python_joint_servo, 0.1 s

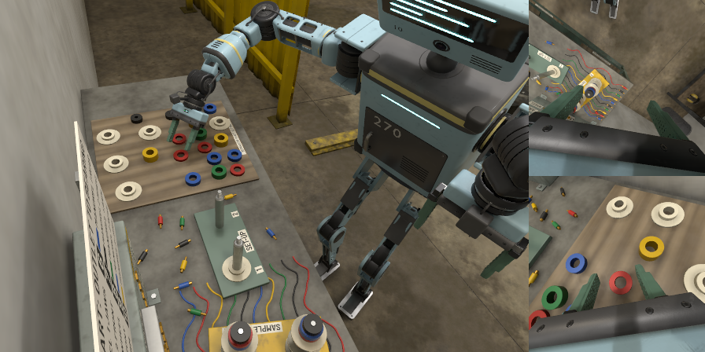R joints 100 88 -101 95 -80 28 -18, 502 -536 895, 62 19 -76, 29 -96 0, 62. L joints 141 39 -87 78 -71 116 -136, 506 268 1259, 0 0 -100, 0 100 0, 110. Torso joints 450. Base. Camera 985 259 1755, -51 -44 -74, -72 69 9
right.servo_j([1.739, 1.533, -1.765, 1.658, -1.392, 0.489, -0.319])
right.gripper.move(0.062)
left.servo_j([2.456, 0.679, -1.510, 1.357, -1.235, 2.016, -2.374])
left.gripper.move(0.110)
torso.move(0.450)
base.move(0.000, 0.000, 0.000)

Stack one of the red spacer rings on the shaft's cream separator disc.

right.servo_j([1.735, 1.533, -1.767, 1.652, -1.382, 0.485, -0.333])
